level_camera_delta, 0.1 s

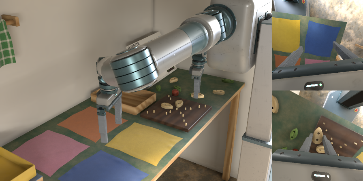R 320 808 1645, 0 100 0, -33 0 -94, 42. L -109 668 1067, 0 100 0, -33 0 -94, 128. Base. Camera 890, -1 43 90, 100 2 0

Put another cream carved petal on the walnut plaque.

R472499481500477500490 L500500500 B500500500
